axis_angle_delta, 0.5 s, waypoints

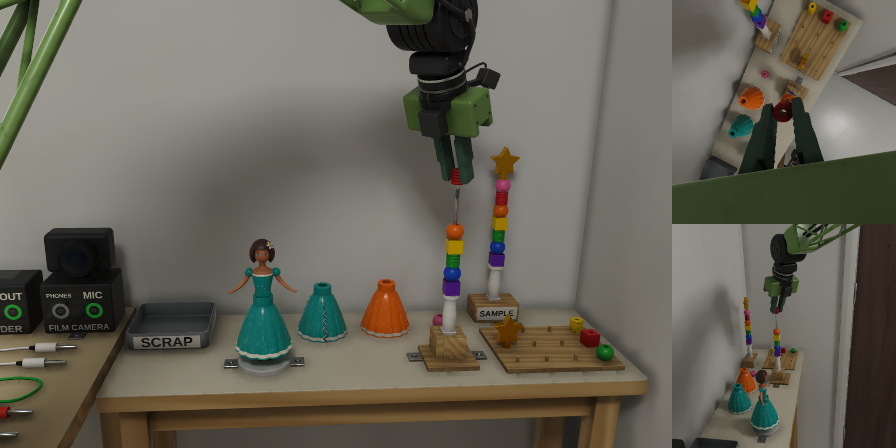R 936 17 275, 37 1 -93, 2 -100 0, 20. Base. Camera 173 -495 465, 68 68 -27, 71 -70 1

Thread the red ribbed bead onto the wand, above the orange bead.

position: 0.0 0.0 -4.6; gripper: 1.6
base: 0.0 0.0 0.0
